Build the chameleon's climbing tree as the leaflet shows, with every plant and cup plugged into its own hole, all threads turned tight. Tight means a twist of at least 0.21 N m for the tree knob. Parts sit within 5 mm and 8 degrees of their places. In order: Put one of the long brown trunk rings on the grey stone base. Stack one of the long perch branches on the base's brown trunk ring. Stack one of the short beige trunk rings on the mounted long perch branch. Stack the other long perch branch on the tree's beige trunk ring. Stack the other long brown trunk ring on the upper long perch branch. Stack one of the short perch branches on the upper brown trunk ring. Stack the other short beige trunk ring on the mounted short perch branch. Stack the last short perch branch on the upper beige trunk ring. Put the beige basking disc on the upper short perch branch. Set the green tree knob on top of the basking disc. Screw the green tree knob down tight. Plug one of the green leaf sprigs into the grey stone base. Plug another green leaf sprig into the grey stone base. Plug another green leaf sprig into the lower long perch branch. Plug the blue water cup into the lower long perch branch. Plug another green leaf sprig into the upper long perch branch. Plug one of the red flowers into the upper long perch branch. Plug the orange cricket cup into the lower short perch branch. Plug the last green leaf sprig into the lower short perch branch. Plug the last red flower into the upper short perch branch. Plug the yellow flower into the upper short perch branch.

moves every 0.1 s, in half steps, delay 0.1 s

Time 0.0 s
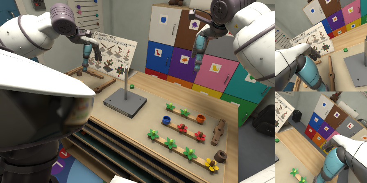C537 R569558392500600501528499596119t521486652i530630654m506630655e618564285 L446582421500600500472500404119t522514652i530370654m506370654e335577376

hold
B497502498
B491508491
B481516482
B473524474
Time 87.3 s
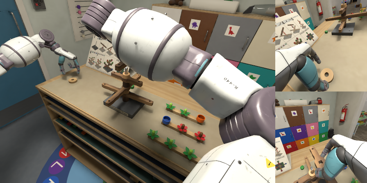C537 R495562397486585551596500527025t521526653i522589655m509556578e558545287 L393623465506597475403500476046t521487653i522397655m509446592e325593374

R493502523
R487508545
R482522552
R485530547
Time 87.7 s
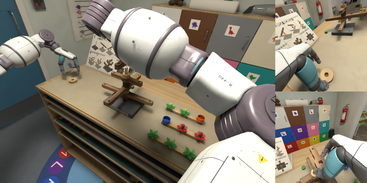C537 R494562401486585551596500527025t521526653i522589655m509556578e556545290 L393623465506597475403500476046t521487653i522397655m509446592e325593374

R493536527
R497538508
R500534498
R500528498
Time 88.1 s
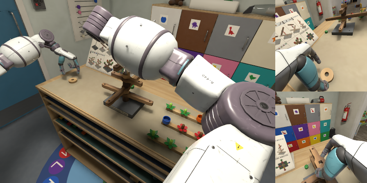C537 R492570407486585550596500527025t521526653i522589655m509556578e553548294 L393623465506597475403500476046t521487653i522397655m509446592e325593374

R500528500
R500528500
R500528500
R500528500
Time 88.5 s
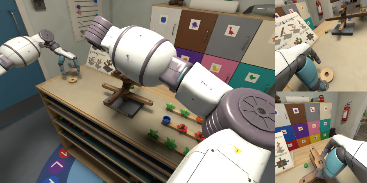C537 R492576407486585551596500527025t521526653i522589655m509556578e554551294 L393623465506597475403500476046t521487653i522397655m509446592e325593374

R500526500
R498524500
R498516500
hold
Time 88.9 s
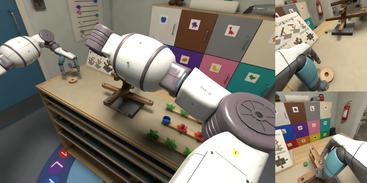C537 R492581407486585551596500527025t521526653i522589655m509556578e555554295 L393623465506597475403500476046t521487653i522397655m509446592e325593374

hold
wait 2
R500502502t503518496i503483496
R500504502t501506499i501494499
Rt500499500i500501500
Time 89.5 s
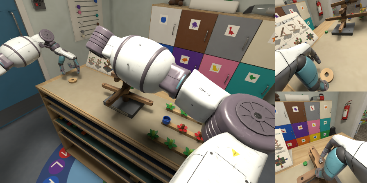C537 R492582407486585551596500527025t521526653i522589655m509556578e555555295 L393623465506597475403500476046t521487653i522397655m509446592e325593374

hold
Rt500499500
R500502500t500499500i499500500
Rt500497500i500502500
Rt500493500i499507500m500499504
Rt500490500i499511500m500500507
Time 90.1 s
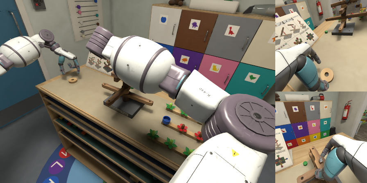C537 R492583407486585551596500527030t521523653i522592655m509556579e555555295 L393623465506597475403500476046t521487653i522397655m509446592e325593374

Rt501493500i500508500m500500507
Rt500497500i500503500m500500508
R500498500m500500507 L500502500
R503484490m500499506 L502518496
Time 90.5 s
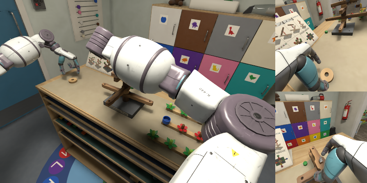C537 R492583407486585551596500527042t521515653i521601655m509555588e555555295 L393623465506597475403500476046t521487653i522397655m509446592e325593374

R506466479t500503500i500499500m500500504 L505536492
R520454468500498500500t500506500i500496500 L505542489e485514490
R534456461500494500500t500510500i500492500 L503538490t500498500i500501500
R562482466498490500500t500511500i501490500 L501532490t500494500i500505500
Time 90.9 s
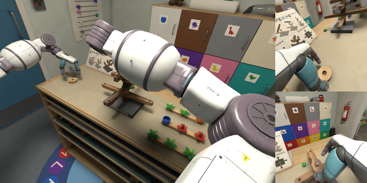C537 R494576403486585551596500528037t521519653i521598655m509555593e557552292 L394630463506597475403500477046t521487653i522397655m509446592e324595373

R585514475498486500500t500510500i501489500 L503530492
R598538483498482502500t500509500i501489500 L502520496i500505500
R600542485500480502500t500508500i501494500 Lt500496500i500505500
R598544483500480500500t501503500i501495500e554536413 Li500505500
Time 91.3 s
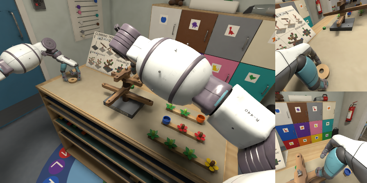C537 R512579398480585548592500538019t521531653i522585655m509555593e568556277 L394635462506597475403500476038t522482653i522402655m509446592e322598372

R596542482498482500500t500499500i500498500 Lt500496500i500505500
R596542482498482500500t500502499i500494499m500500499 Lt500499500i500502500
R598542485500482500500t500501500i500499500m499500500 Lt500496499i500505499m500500499
R600542485500482500500t500501500i500498500 Lt501492499i501508499m500501496
